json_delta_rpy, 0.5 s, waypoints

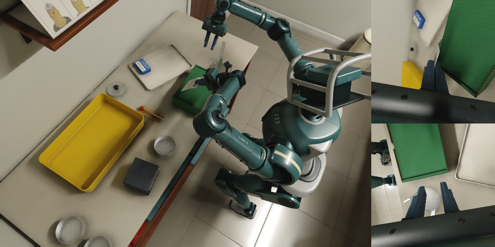R 563 -200 206, -2 35 -93, 100 6 0, 28. L 497 9 180, 79 6 -61, -61 -3 -79, 0. Base. Camera 199 660 1071, 22 -43 -88, -84 -54 5

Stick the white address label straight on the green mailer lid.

{"right": {"position": {"x": 0.2, "y": 0.0, "z": -0.6}, "rotation": {"roll": 0.1, "pitch": 0.0, "yaw": 0.1}}, "left": {"position": {"x": 12.9, "y": -56.5, "z": -4.3}, "rotation": {"roll": -0.7, "pitch": 0.7, "yaw": -0.8}}, "base": {"forward": -0.4, "left": -0.1, "turn_left": 0.0}}
